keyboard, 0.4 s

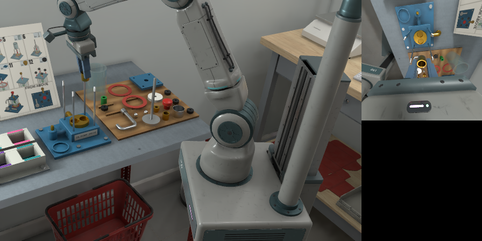R -221 672 1242, 12 99 8, -56 0 83, 24. Base. Camera 1750, 6 55 83, 99 -12 0

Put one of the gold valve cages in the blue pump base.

> a2 f84 s4 q1 x3
